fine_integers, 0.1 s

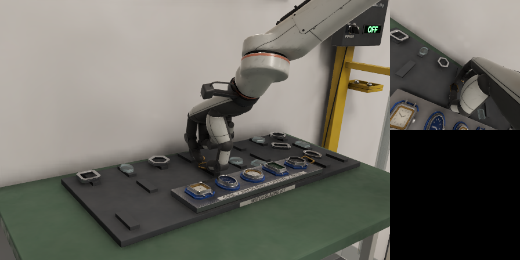R 558 487 22, 0 0 -100, 96 27 0, 12, tips 24 42 155, 25 89 157, 9 61 92, -14 58 83, -30 58 75. Base. Camera -233 758 370, 91 -28 -30, -28 -96 5
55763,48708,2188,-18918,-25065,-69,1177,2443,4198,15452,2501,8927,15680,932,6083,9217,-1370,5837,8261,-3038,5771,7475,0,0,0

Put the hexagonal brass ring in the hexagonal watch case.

55574,47275,3715,-19298,-24774,-47,0,2466,4748,15239,2589,8395,15451,931,6252,9013,-1476,5983,8051,-2998,5852,7259,0,0,0
